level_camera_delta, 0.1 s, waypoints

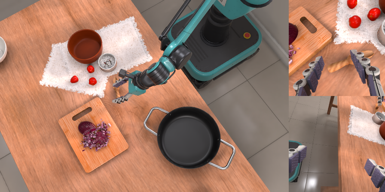R -123 1177 1033, 22 65 -73, -91 -13 -39, 116. L -169 1263 435, -67 74 -2, 0 2 100, 59. Camera 1315, -4 95 31, 100 4 0

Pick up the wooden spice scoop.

R500500500 L501500500488521494496
